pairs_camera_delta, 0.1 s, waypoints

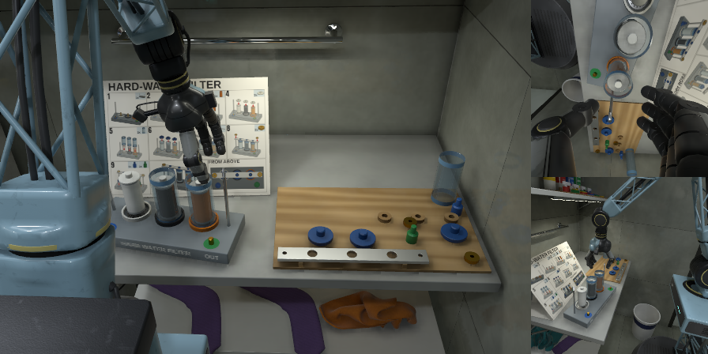R -130 -36 1050, 23 78 58, 1 -60 80, 73, tips 0 -47 176, 30 44 178, 0 49 178, -30 44 178. Base. Camera 780, -3 -81 -58

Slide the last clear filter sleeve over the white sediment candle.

position x=+99 y=-30 z=+3 rotation rx=+0.2 ry=-0.1 rz=-0.5 grip=-2 thumb thumb_x=+0 thumb_y=-1 thumb_z=+0 index index_x=+0 index_y=+1 index_z=+0 middle middle_x=+0 middle_y=-3 middle_z=+0 ring ring_x=+0 ring_y=+2 ring_z=+0 | base forward=+0 left=+0 turn_left=+0.0
